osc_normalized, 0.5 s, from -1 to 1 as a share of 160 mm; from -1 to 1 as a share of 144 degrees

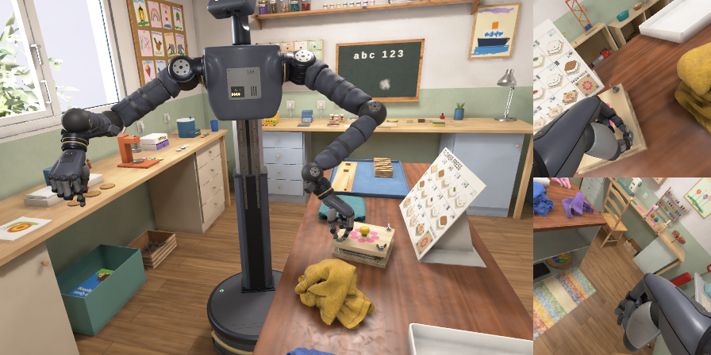R 578 -445 294, 0 -1 -100, 100 0 0, 0, tips 21 44 80, 17 48 125, 6 43 74, -10 40 66, -22 39 60. L 466 279 72, 14 -7 -99, -45 -89 0, 1, tips 16 -35 125, 16 -59 125, 6 -44 73, -10 -40 65, -22 -39 58. Base. Camera 1413 5 629, -94 4 -34, 6 100 -5

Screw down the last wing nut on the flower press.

[0.000, 0.000, 0.000, 0.000, 0.000, 0.000, 1.00, 0.000, 0.000, 0.000, 0.000, 0.000, 0.000, 0.000, 0.000, 0.000, 0.000, 0.000, 0.000, 0.000, 0.000, 0.000, 0.001, 0.002, 0.004, 0.013, 0.016, -0.154, 1.00, -0.003, -0.009, -0.003, 0.000, 0.011, -0.002, 0.001, -0.002, -0.025, 0.000, 0.000, -0.016, -0.003, -0.008, -0.014, 0.000, 0.000, 0.000]
